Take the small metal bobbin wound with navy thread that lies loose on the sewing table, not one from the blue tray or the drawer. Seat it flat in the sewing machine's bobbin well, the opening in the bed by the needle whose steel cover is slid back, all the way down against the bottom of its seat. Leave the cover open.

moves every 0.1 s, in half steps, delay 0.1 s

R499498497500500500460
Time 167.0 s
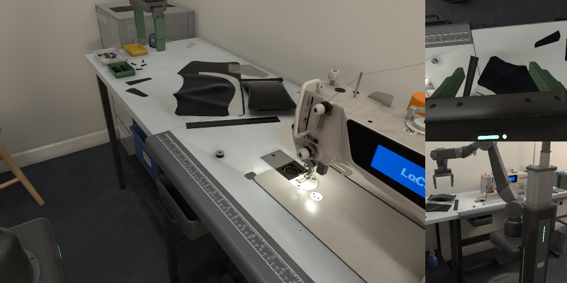C534 R460557441500600500447500585110e422475360

R505502489498494499460
R515510479493484496460
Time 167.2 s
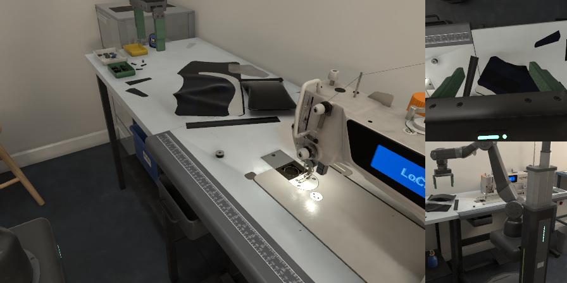C534 R460558441500600500446500584107e422475360

R530518462487470494460
R545526446480458490465
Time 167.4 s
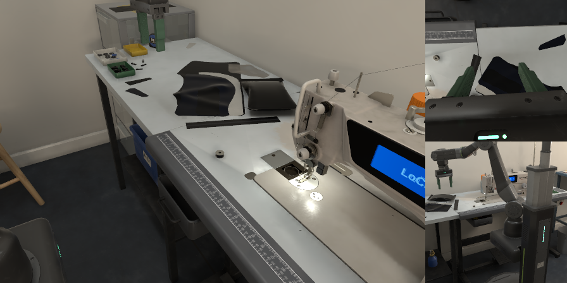C534 R462559438502600496440504580070e422475360

R554534436475448492500
R559538431470442492500
